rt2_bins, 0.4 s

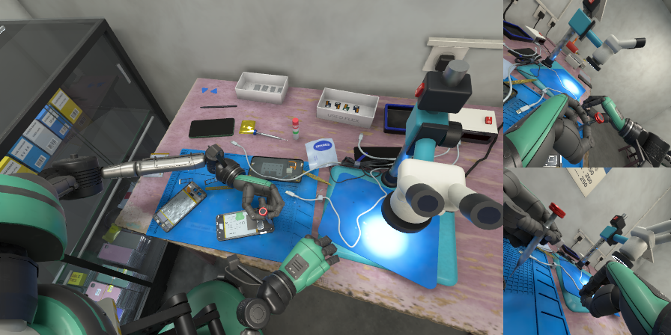R 495 46 50, 61 10 -79, 76 24 61, 0, tips 13 40 123, 21 48 125, 4 50 125, -12 51 122, -28 53 109. L 415 143 94, -30 -94 -15, -95 30 2, 0, tips 17 -38 106, 19 -54 107, 7 -45 63, -10 -43 56, -22 -41 51. Camera 362 -77 694, 13 52 -84, 88 -45 -15

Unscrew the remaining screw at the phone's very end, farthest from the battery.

0 128 128 128 128 128 128 254 128 128 128 127 127 128 128 128 128 128 128 128 128 128 128 125 129 127 129 129 70 255 128 128 128 128 128 128 128 128 128 128 128 128 128 128 128
